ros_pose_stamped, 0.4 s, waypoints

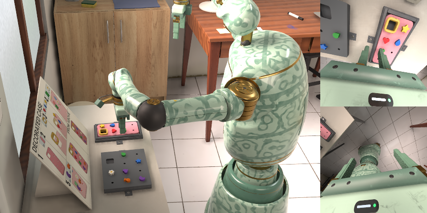R 413 -175 321, 0 0 -100, 0 -100 0, 110. L 535 218 62, 0 1 -100, 45 -89 0, 27. Base. Camera 97 1378 984, 20 -81 -55, -97 -26 3
right_pose: {position: {x: 0.4131, y: -0.1747, z: 0.3206}, orientation: {x: -1.000, y: 0.000, z: 0.001, w: 0.000}}
right_gripper: {position: 0.1100}
left_pose: {position: {x: 0.5347, y: 0.2180, z: 0.0619}, orientation: {x: -0.973, y: -0.232, z: -0.002, w: 0.002}}
left_gripper: {position: 0.0271}
base: {forward: 0.0000, left: 0.0000, turn_left: 0.000}

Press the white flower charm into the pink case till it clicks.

right_pose: {position: {x: 0.4131, y: -0.1744, z: 0.3206}, orientation: {x: -1.000, y: 0.000, z: 0.001, w: 0.000}}
left_pose: {position: {x: 0.5094, y: 0.3673, z: 0.0639}, orientation: {x: -0.958, y: -0.285, z: -0.003, w: 0.003}}
